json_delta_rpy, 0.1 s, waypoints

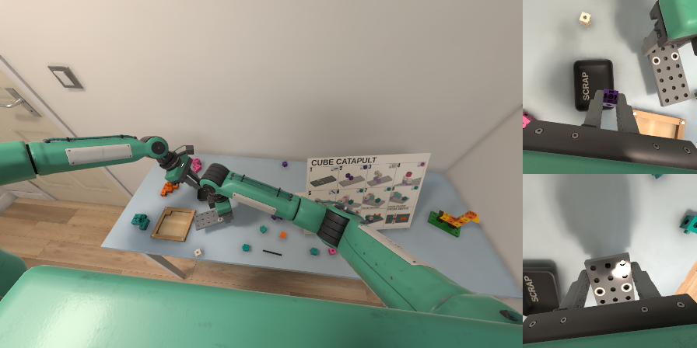R 462 183 840, 0 0 -100, -90 -43 0, 59. L 547 307 893, 2 -45 -89, -100 -4 -1, 19. Base. Head 6 50. Camera 132 11 1486, 64 7 -77, 11 -99 0

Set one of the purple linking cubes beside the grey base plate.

{"right": {"position": {"x": 0.3, "y": 5.5, "z": 8.2}, "rotation": {"roll": 0.7, "pitch": 0.0, "yaw": 20.0}, "grip": 0.45}, "left": {"position": {"x": -0.5, "y": 0.5, "z": 0.5}, "grip": 0.00}, "base": {"forward": -0.3, "left": -0.6, "turn_left": 0.0}}
